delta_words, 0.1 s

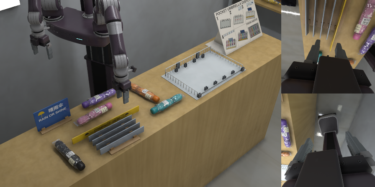R -554 1069 1659, 0 100 0, -88 0 48, 94. L -99 1135 1349, 1 100 0, -62 0 78, 44. Base. Camera 2277, 0 63 77, 100 1 0

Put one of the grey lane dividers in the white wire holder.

R right 0 tipaway 0 L left 14 down 17 near 10 tipaway 0 close 20 B500500500
